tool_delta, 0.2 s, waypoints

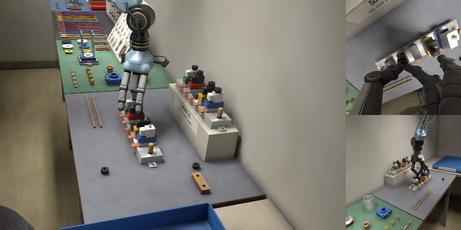R -76 545 1139, 1 100 -2, -22 -2 -98, 0, tips 0 -11 175, 30 95 176, 0 12 178, -30 95 176. Camera 681, 4 47 88, 100 -9 0

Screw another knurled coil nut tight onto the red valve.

R501499509500499555500t500521489i500500500m500466481r500501500
